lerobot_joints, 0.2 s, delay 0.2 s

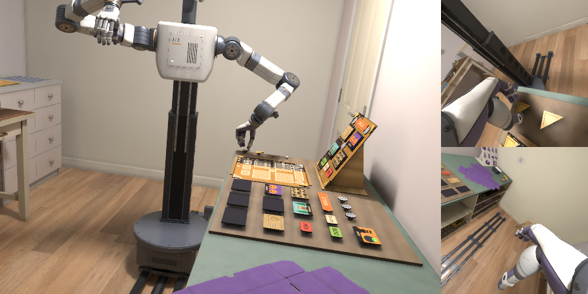R joints 108 66 -76 122 -98 91 -125, 479 -260 478, 0 0 -100, 100 0 0, 96, tips 15 -12 123, 21 106 124, 4 106 125, -13 107 122, -28 104 102. L joints -13 65 -19 114 88 -89 -117, 230 336 51, -1 -1 -100, 79 61 -1, 28, tips 15 -25 124, 24 -69 125, 6 -69 125, -10 -40 66, -22 -39 59. Torso joints 798. Base. Camera 2014 152 517, -96 3 -26, 1 99 10
{"right_j1.pos": 107.8, "right_j2.pos": 65.8, "right_j3.pos": -75.8, "right_j4.pos": 122.2, "right_j5.pos": -98.4, "right_j6.pos": 91.3, "right_j7.pos": -124.5, "right_grip.pos": 100, "right_thumb_x.pos": 15.0, "right_thumb_y.pos": -12.1, "right_thumb_z.pos": 123.1, "right_index_x.pos": 21.1, "right_index_y.pos": 105.7, "right_index_z.pos": 124.2, "right_middle_x.pos": 4.0, "right_middle_y.pos": 106.3, "right_middle_z.pos": 125.3, "right_ring_x.pos": -12.5, "right_ring_y.pos": 106.7, "right_ring_z.pos": 121.6, "right_little_x.pos": -28.1, "right_little_y.pos": 104.4, "right_little_z.pos": 102.2, "left_j1.pos": -12.7, "left_j2.pos": 65.2, "left_j3.pos": -19.0, "left_j4.pos": 113.8, "left_j5.pos": 87.7, "left_j6.pos": -89.2, "left_j7.pos": -117.1, "left_grip.pos": 30, "left_thumb_x.pos": 14.9, "left_thumb_y.pos": -25.2, "left_thumb_z.pos": 124.1, "left_index_x.pos": 23.6, "left_index_y.pos": -68.6, "left_index_z.pos": 125.3, "left_middle_x.pos": 6.3, "left_middle_y.pos": -68.7, "left_middle_z.pos": 125.2, "left_ring_x.pos": -9.7, "left_ring_y.pos": -40.2, "left_ring_z.pos": 65.8, "left_little_x.pos": -21.7, "left_little_y.pos": -39.2, "left_little_z.pos": 59.3, "t1.pos": 798.0, "forward.pos": 0.0, "left.pos": 0.0, "turn_left.pos": 0.0}

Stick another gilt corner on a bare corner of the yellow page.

{"right_j1.pos": 107.8, "right_j2.pos": 65.8, "right_j3.pos": -75.8, "right_j4.pos": 122.2, "right_j5.pos": -98.4, "right_j6.pos": 91.3, "right_j7.pos": -124.5, "right_grip.pos": 100, "right_thumb_x.pos": 14.9, "right_thumb_y.pos": -12.0, "right_thumb_z.pos": 123.1, "right_index_x.pos": 21.1, "right_index_y.pos": 105.6, "right_index_z.pos": 124.2, "right_middle_x.pos": 3.9, "right_middle_y.pos": 106.3, "right_middle_z.pos": 125.3, "right_ring_x.pos": -12.6, "right_ring_y.pos": 106.7, "right_ring_z.pos": 121.6, "right_little_x.pos": -28.2, "right_little_y.pos": 104.3, "right_little_z.pos": 102.2, "left_j1.pos": -11.4, "left_j2.pos": 62.7, "left_j3.pos": -21.2, "left_j4.pos": 110.6, "left_j5.pos": 85.8, "left_j6.pos": -89.3, "left_j7.pos": -119.2, "left_grip.pos": 29, "left_thumb_x.pos": 15.1, "left_thumb_y.pos": -25.3, "left_thumb_z.pos": 124.1, "left_index_x.pos": 23.6, "left_index_y.pos": -68.7, "left_index_z.pos": 125.3, "left_middle_x.pos": 6.3, "left_middle_y.pos": -68.8, "left_middle_z.pos": 125.1, "left_ring_x.pos": -9.7, "left_ring_y.pos": -40.2, "left_ring_z.pos": 65.9, "left_little_x.pos": -21.5, "left_little_y.pos": -39.2, "left_little_z.pos": 59.4, "t1.pos": 798.0, "forward.pos": -0.1, "left.pos": 0.0, "turn_left.pos": 0.0}
